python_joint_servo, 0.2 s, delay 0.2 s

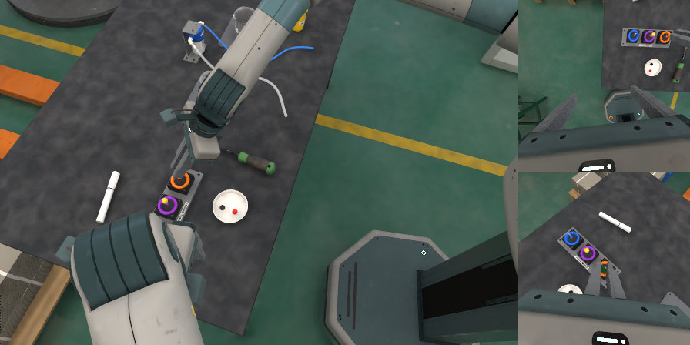R joints 90 28 -110 90 -113 48 -131, 760 -97 101, 44 22 -87, 42 -91 -1, 13. L joints 104 37 -96 96 -79 91 -122, 633 201 289, 0 0 -100, 0 -100 0, 128. Torso joints 788. Camera 517 251 846, 7 -44 -89, -99 -15 0
right.servo_j([1.573, 0.497, -1.916, 1.574, -1.974, 0.834, -2.284])
right.gripper.move(0.013)
left.servo_j([1.817, 0.641, -1.681, 1.667, -1.375, 1.589, -2.123])
left.gripper.move(0.128)
torso.move(0.788)

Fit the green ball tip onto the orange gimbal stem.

right.servo_j([1.545, 0.478, -1.919, 1.524, -1.993, 0.815, -2.283])
right.gripper.move(0.000)
left.servo_j([1.817, 0.642, -1.680, 1.669, -1.374, 1.589, -2.122])
